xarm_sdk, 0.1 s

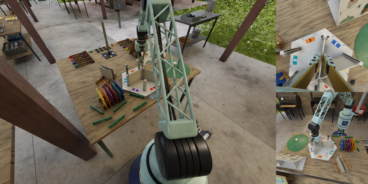R 841 -487 176, 0 0 -100, -50 -87 0, 8. Base. Camera 43 162 848, 53 -40 -74, -61 -80 0
arm.set_servo_cartesian([841.4, -487.2, 176.0, 179.9, -0.3, -29.9])
arm.set_gripper_position(39)
base.move(0.0, 0.0, 0.0)

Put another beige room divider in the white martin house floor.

arm.set_servo_cartesian([841.5, -487.3, 175.2, 179.9, -0.4, -29.9])
arm.set_gripper_position(94)
